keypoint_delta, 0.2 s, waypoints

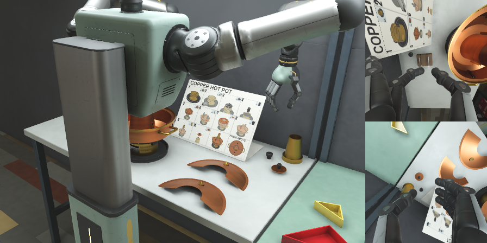R 360 423 1116, 0 100 1, -99 0 -11, 38, tips 0 -29 145, 23 27 146, 0 27 146, -23 27 147. L -47 459 1547, 2 100 0, -67 1 -75, 14, tips 0 20 144, 23 -97 134, 0 -11 144, -23 -102 130. Base. Camera 748, 0 40 92, 100 -1 0

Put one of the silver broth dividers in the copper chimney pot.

R500500500496500500505500501t500500500i500499500m500500500r500500500 L486514531496500491503500507t500501501i500495495m500492503r500499500 B500500500
